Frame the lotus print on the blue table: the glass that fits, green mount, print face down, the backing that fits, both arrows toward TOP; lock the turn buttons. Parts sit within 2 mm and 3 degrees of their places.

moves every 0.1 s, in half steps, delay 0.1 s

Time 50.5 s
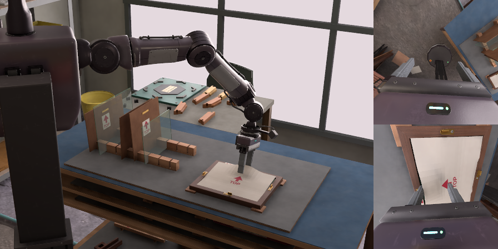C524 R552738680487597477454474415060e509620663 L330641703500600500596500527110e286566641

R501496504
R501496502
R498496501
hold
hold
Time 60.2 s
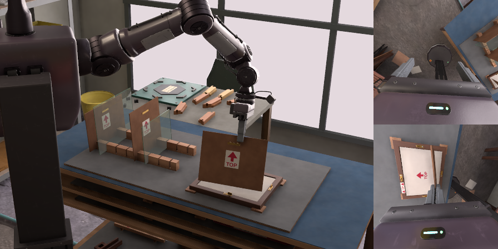C524 R545700663491597476469474409002e505588638 L330641703500600500596500527110e286566641

R499514496
R494508485500508500500
R492500473500518500500
R491496467502520499500
R490498469502518499500
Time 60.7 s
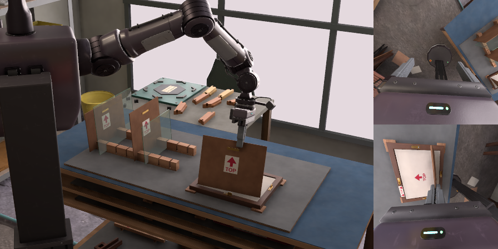C524 R545704660489597477461474412002e506589638 L330641703500600500596500527110e286566641

R492498475500514500500
R493498483498508501540
R495498491498502501540
R496500495498500501540
R497498497500500500540
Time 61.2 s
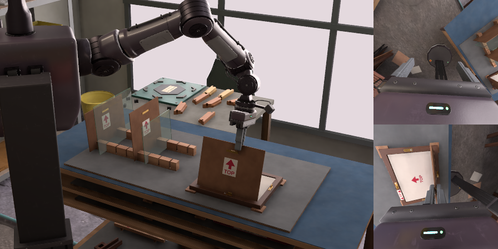C524 R543704656487597478454474415013e505588634 L330641703500600500596500527110e286566641

R499498496500500500540
hold
hold
hold
R500500500
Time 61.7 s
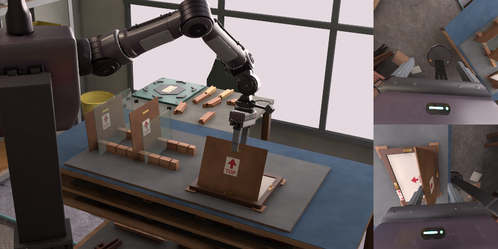C524 R543704656487597478454474415061e505588634 L330641703500600500596500527110e286566641

R504504509
R511510524
R521520537
R527532547
R528542549
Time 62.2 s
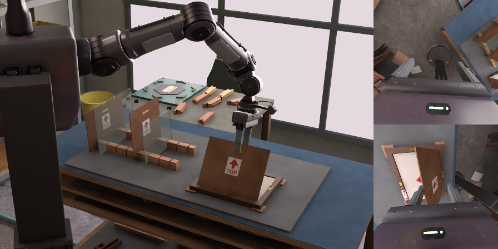C524 R547707662487597478454474415061e507592639 L330641703500600500596500527110e286566641

R524550546
R522554541
R520558535
R517564528
R513566523
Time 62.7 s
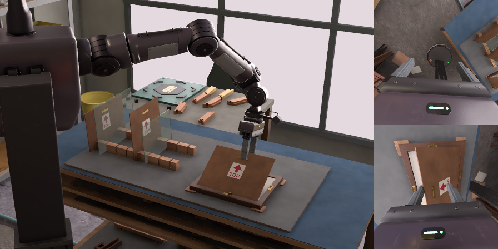C524 R554723675487596477454474415061e510608654 L330641703500600500596500527110e286566641

R508560514
R503550507
R501536502
R500524500
R502512499
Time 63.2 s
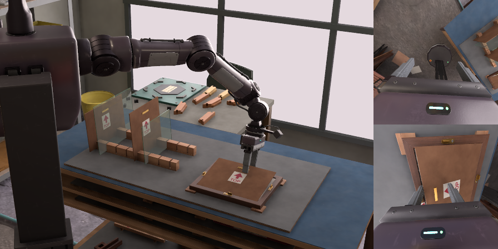C524 R556737679487597478454474415061e509623663 L330641703500600500596500527110e286566641

R500502500
R501496502
R501496504
R501498502
R501498502
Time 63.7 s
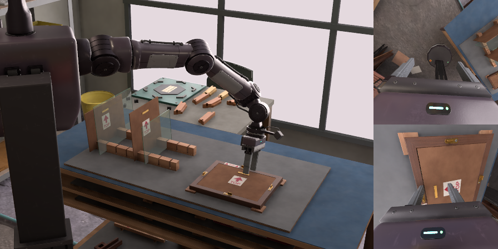C524 R557738680487597478454474415061e508627664 L330641703500600500596500527110e286566641

hold
hold
hold
R497480497500500500460
R497466499502500499460
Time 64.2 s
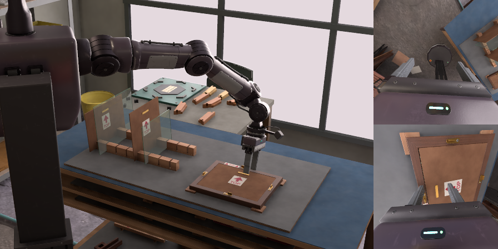C524 R557738680487597477454474415061e508628665 L330641703500600500596500527110e286566641

R497470508512500493460
R493482520523500487500
R489492526527500485500
R486502529525500486469
R483508534518500491500
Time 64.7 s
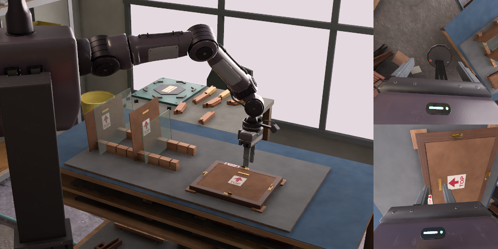C524 R555733685496600493452492413028e510613656 L330641703500600500596500527110e286566641

R482512537510500494500
R487518528505500496500
R492522514
R496524501
R499520496500500500482
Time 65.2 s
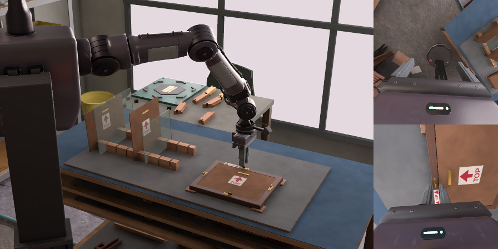C524 R552738693500600500452500412018e510613656 L330641703500600500596500527110e286566641

R497510497
hold
hold
R499500496500496500500
R498500494500482500500
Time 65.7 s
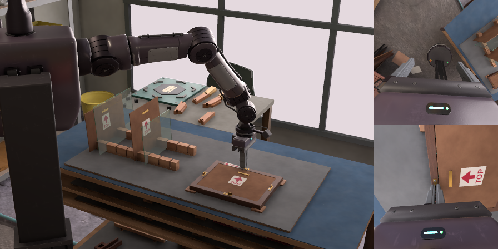C524 R552740693500600500452500412002e510615657 L330641703500600500596500527110e286566641

R496500491500462500500
R495500487500436500500
R496500484500416500500
R500500483500404500500
R502500482500398500500
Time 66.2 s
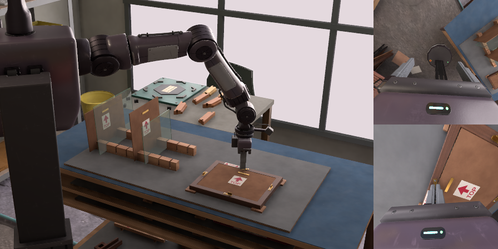C524 R552740690500600500503500400002e510614657 L330641703500600500596500527110e286566641

R504500483500398500500
R507500484500402500500e501504502
R508500486500414500500e501506502
R507500491498428501500e499504503
R506500493498450501500
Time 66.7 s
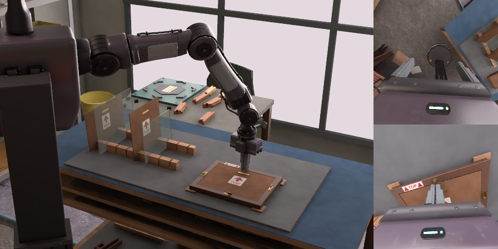C524 R553740687500600500579500439002e510612657 L330641703500600500596500527110e286565641

R502500495500470500517
hold
R499500498500496500500
hold
hold
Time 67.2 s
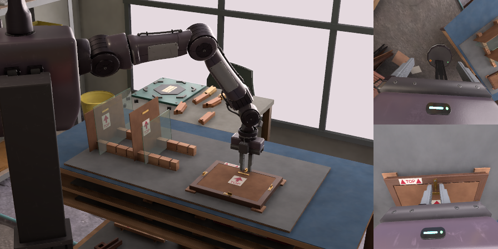C524 R554740687500600500589500455019e510613658 L330641703500600500596500527110e286566641

hold
R499496496
hold
hold
hold
R499482496
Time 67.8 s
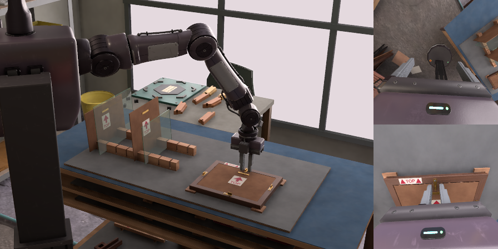C524 R554740686500600500589500455019e510612657 L330641703500600500596500527110e286566641

R496468491500508500500
R485466467500534500500
R473476442500562500500
R467484425500582500500
R464490419500590500500e498468451
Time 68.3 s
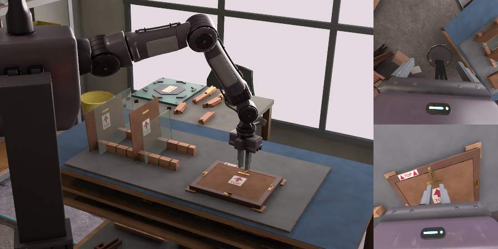C524 R551734678500600500570500429019e510604653 L330641703500600500596500527110e286566641

R464494418500590500500
R464498418500590500500
R464502419500592500500
R466504423500590500500
R471504430500578500500e496496450
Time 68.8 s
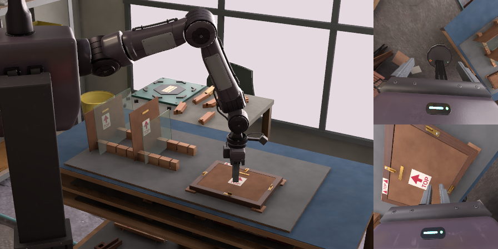C524 R541734656500600500491500400019e509597639 L330641703500600500596500527110e286566641

R475506441500562500500
R484514463500538500500
R493520483500518500500
R498522494
R499520498500500500482
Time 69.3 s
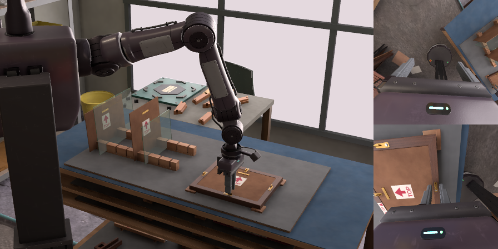C524 R537738646500600500452500412019e509598631 L330641703500600500596500527110e286566641

R497512499
hold
hold
hold
hold
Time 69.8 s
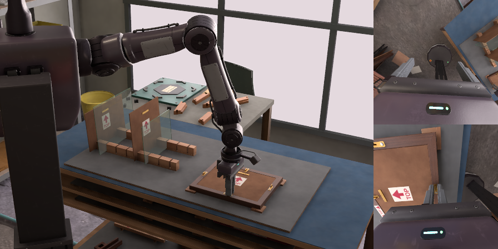C524 R537740646500600500452500412003e509600632 L330641703500600500596500527110e286566641

R499498498500498500500
R500500500500482500500
R501500504500462500500
R503500507500438500500
R502500510500416500500
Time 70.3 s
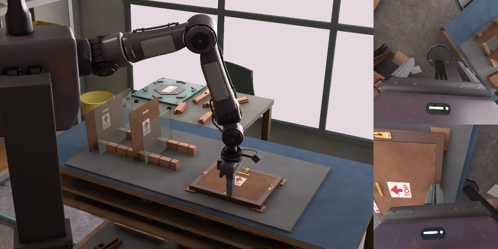C524 R537740646500600500470500404002e510600634 L330641703500600500596500527110e286566641

R499500513500404500500e501498530
R496500512500400500500
R494500511500400500500
R491500510500402500500
R490500508501414502500
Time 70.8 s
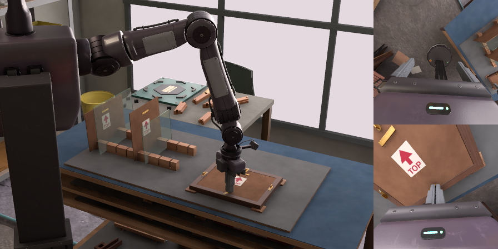C524 R536740650500600499557499418002e510599643 L330641703500600500596500527110e286566641

R491500505501428502500
R493500503500450500500
R496500500500470500517
hold
hold
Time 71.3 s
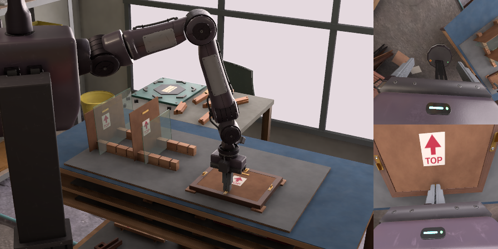C524 R535740652500600500589500454002e509598648 L330641703500600500596500527110e286566641

R497500499500496500500
hold
R499498496
hold
hold
hold
